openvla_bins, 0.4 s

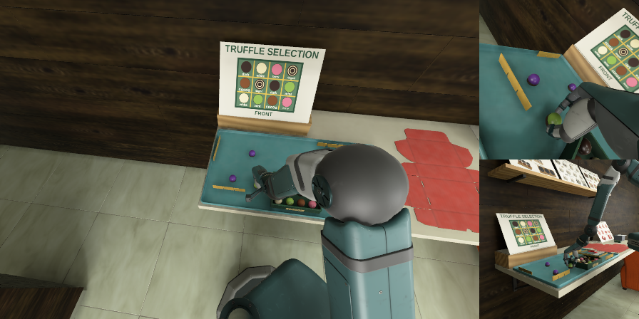R 73 100 831, 0 53 85, -22 -83 51, 13, tips 15 27 124, 16 66 125, 7 44 70. Base. Head 55 58. Camera 797, 0 -53 -85

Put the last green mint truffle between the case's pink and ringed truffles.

154 109 90 129 136 140 0 128 128 128 128 127 128 128 128 125 128 128 128 128 128
